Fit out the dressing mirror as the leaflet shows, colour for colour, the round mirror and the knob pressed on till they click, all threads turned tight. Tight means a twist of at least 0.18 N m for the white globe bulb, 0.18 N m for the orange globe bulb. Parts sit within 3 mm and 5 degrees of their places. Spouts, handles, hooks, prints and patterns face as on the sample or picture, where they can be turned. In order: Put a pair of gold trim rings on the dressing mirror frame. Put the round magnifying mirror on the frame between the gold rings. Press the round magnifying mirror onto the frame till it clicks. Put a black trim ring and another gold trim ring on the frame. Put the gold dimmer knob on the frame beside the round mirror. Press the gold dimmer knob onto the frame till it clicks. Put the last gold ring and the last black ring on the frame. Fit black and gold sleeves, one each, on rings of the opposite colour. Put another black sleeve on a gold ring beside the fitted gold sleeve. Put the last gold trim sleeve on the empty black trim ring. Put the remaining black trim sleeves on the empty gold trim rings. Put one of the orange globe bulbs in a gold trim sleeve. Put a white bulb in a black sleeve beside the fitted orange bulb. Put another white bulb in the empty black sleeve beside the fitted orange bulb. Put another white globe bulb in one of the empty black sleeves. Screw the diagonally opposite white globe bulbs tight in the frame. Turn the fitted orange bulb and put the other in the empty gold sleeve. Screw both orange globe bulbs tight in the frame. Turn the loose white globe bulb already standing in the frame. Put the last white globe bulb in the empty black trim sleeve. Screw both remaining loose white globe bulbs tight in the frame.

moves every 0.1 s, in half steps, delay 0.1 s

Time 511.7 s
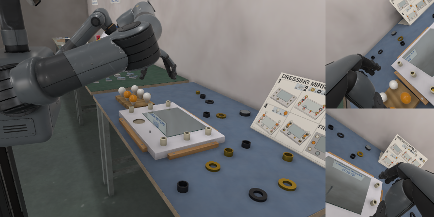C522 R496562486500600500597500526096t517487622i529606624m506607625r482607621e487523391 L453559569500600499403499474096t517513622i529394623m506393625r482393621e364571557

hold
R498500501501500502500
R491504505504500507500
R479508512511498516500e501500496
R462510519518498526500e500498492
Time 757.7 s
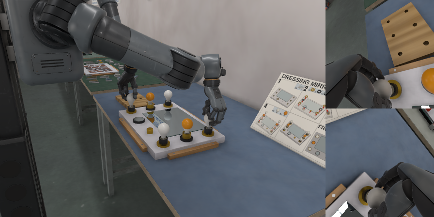C522 R551604482475591533539541418040t517514623i526571625m506570625r487540567e511540407 L464603545519595477572470438039t517484624i526428625m506428625r487460566e428476561

R492500500500570500500t500502500i500496499m500499499e495510510 Lt501479496i499510498m500509497
R494500502500554500500t501510499i499492498m500496498r500500499 L498500501r500500497
R496500501500530500500t501517498i499490498m500493497r500500497 Lt501480496i499512498m500511497r500500497
Rt502519497i499489497m500492497 Lr500500497
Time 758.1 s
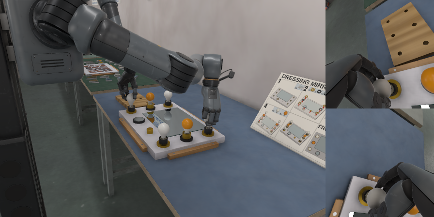C522 R550605482493591541498541409037t517515623i526570625m506568624r487540566e510542408 L464603545520595477572470438036t517481624i526428625m506428624r487460563e428476561

Rt502520497i499488497m500492497r500500497 Lm500510497r500500497
Rr500500497
Rt501515498i499491498m500494498r500500498 Lt501484497i499508498m500507498
R500498500t500505499i500497499m500498499r500500501 Lt500495499i500503499m500503499r500500501
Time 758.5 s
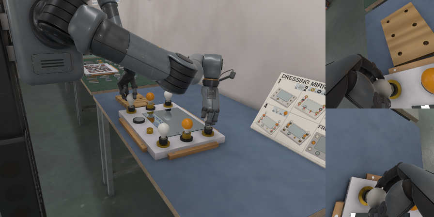C522 R550605482493591541497541409036t516516624i526570625m506568624r487540562e510542408 L464603545520595477572470438036t517481624i526429625m506429624r487460559e428476561

R501498502t500499500i500501500m500501500r500500502 Lt500501500i500499500m500499500
Rt500499500i500501500m500501500 Lt500501500i500499500m500499500
R500498500t500498500i500501500m500501500 Lt500501500i500498500m500498500
Rt500497500i500502500m500502500 Lt500502500i500498500m500498500
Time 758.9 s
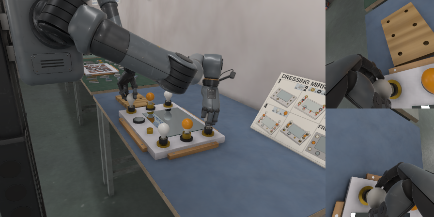C522 R550604482493591541497541409040t516515623i526572625m506570624r487540564e510542408 L464603545520595477572470438040t517484624i526427625m506427625r487460560e428476561

R500500500500496500500t500495500i501507500m500507500r500500501 Lt500505500i501493500m500494500r500500501
R502500499500476500500t500495500i501510500m500513500r500500502 Lt500507500i501492500m500492500r500500504
R504500499500460500500t500498500i501507500m500509500r500500502 Lt500503500r500500505
R504498499500470500500t501501500r500500502
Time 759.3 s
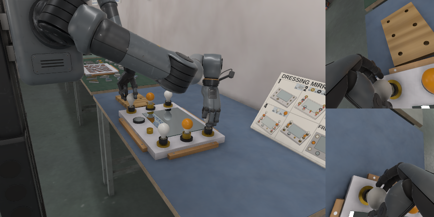C522 R551604482487591539511541409055t516510623i527581625m506581625r487540565e510541408 L463603545520595477572470438054t517489624i527419625m506419625r487460564e428476561

R502500499500488500500 Lt500499500r500500502
R500500500 Lr500500501
Rt500501500 Lr500500501
Rt500504500i500497500m500497500 Lt500497500i500503500m500503500
R498502501t500506500i500495500m500495500 Lt500495500i500505500m500505500
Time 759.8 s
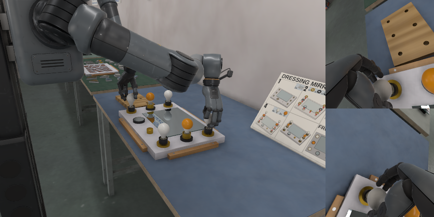C522 R551604482485591538516541410054t517512623i527582625m506581624r487540566e511540408 L464603545520595477572470438053t517488624i527418625m506418625r487460566e428476561

R498502499m500495500 L502500499m500505500
Rt500504500i499494500m500495500 Lt500496500i500505500m500505500
Rt500499500i499494500m500495500 L500500500t500496500i500505500m500505500
R500500500i499494500m500495500 Lt500496500i499505500m500505500
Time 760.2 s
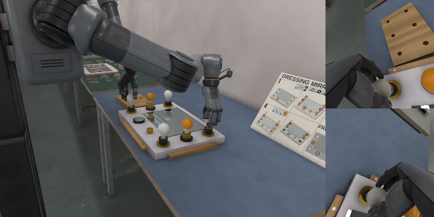C522 R550604482485591539516541410043t517516624i526575625m506575624r487540566e511541408 L464603545520595477572470438042t517483624i526424625m506425625r487460566e428476561

R500500500500502500500i499494500m500495500 Lt500501500i499505500m500505500
R498498501500514500500i500496500m500495500 Li500503500m500501500
R498500501500528500500i500499499m500495500 Lt500492499i500503499m500503499r500500499
R496500501500534500500t500502500i500497499m500499500 Lt501483497i500506499m500506498r500500497
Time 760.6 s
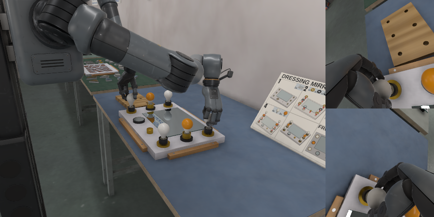C522 R551604482488591539509541409040t517514624i526571625m506569625r487540566e510541408 L464603545520595477572470438039t517484624i526428625m506428625r487460566e428476561

R496498501500532500500t500510499i499493499m500497499r500500499 Lt501478495i499509498m500509497
R498498501500518500500t501517497i499490498m500494497r500500497 Lr500500497
R498500501500506500500t502521496i499487497m500491496 Lt502480496i499511498m500511497r500500497
Rr500500497 Lr500500497
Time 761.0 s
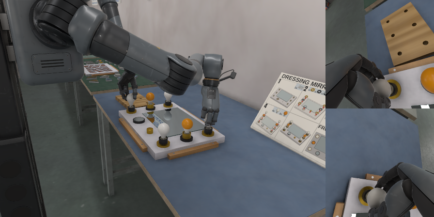C522 R550605482495591541493541409037t516516623i526570625m506569624r487540564e509543409 L464603545519595477572470438036t517480623i526428625m506428625r487460563e428476560

Rt502520497i499486497m500490497r500500497 Lr500500497
Rr500500497
Rr500500497 Lr500499497
R500498500t501511499i499493499m500495499r500500499 Lt501489498i500505499m500505498r500500499
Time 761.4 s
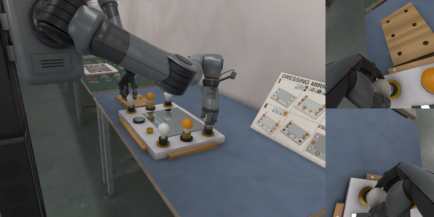C522 R550605482495591541492541409036t516516623i526569625m506568624r487540561e509543408 L464603545519595477572470438036t517481624i526429625m506429625r487460559e428476561

Rt500501500i500501500m500501500r500500502 L498498501t499500500i500501500m500501500r500500501
Rt500499500 Lt500501500i500499500m500499500
Ri500502499m500502499 Lt500501500i500498500m500498500
Rt500498499i500502499m500502499 Lt500501500i500498500m500498500
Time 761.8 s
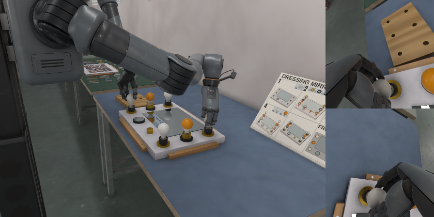C522 R550604482495591541492541409041t516515624i526572625m506571624r487540562e510543409 L464603545520595477572470438040t517484624i526426625m506427625r487459560e428476561

Rt500497500i500502500m500502500 Lt500502500i500497500m500497500
R500500500499488498500t500493500i501511500m500510500r500500502 Lt500507500i501492500m500492500r500500503
R502500499500466500500t501496500i501509500r500500503e507486496 L500500500r500500505
R504500499500462500500t501500500m500507500r500500503 Lt500502500r500500505
R504498499500480500500i500501500r500500502 Lr500500504
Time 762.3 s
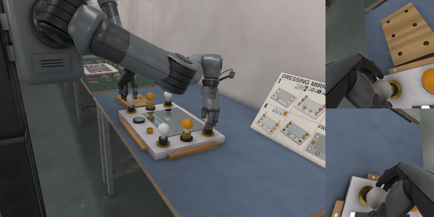C522 R550604482489591540507541409055t517509623i527581625m506580624r487540564e511541408 L464603545520595477572470438054t517489624i527419625m506419625r487460564e428475561

Rt500502500r500500502
hold
R498500501500500500500
Rt500506500i500495500m500495500 Lt500495500i500505500m500506500
hold
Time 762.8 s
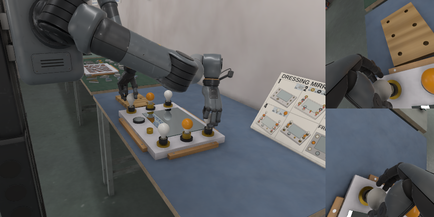C522 R551604482487591539512541409053t517512623i527581625m506581624r487540567e511540408 L464603545520595477572470438053t517488624i527419625m506419625r487460566e428476561

Ri500495500m500495500 Lt500495500i500505500m500506500
Rt500499500i499495500m500495500 Lt500496500i499506500m500506500
Ri499494500m500496500 Lt500496500i499506500m500506500
Ri499494500m500495500 Lt500501500i499506500m500506500
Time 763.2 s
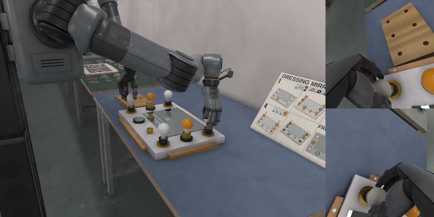C522 R550604482487591539512541409043t517515623i526574625m506574624r487540567e511540408 L464603545520595477572470438040t517483624i526426625m506427625r487460566e428476561

R500500500500506500500i499494500m500496500 Lt500499499i500502499m500502499
R498500501500514500500i500499499m500496500 Lt501491499i500504499m500504498r500500499
R498500501500520500500m500496500 Lt501482497i499507498m500507497r500500497
R498500501500522500500t500502500i500497499m500500501 Lt501478496i499510498m500510497
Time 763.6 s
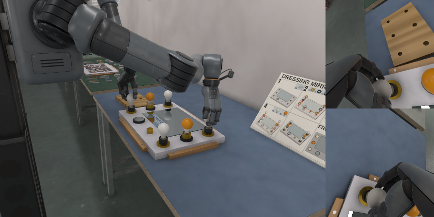C522 R550605482489591540505540409040t517514623i526571625m506569624r487540567e510541408 L464603545520595477572470438037t517482624i526428625m506429625r487460566e428476561

R498498501500518500500t501510499i499493499m500497499r500500499 Lt501480496r500500497
R498498501t501516498i499491499m500494498r500500497 Lt502480496i499511498m500511497r500500497
Rm500494497 Lr500500497
Ri499490498m500493497r500500497 Lr500500497
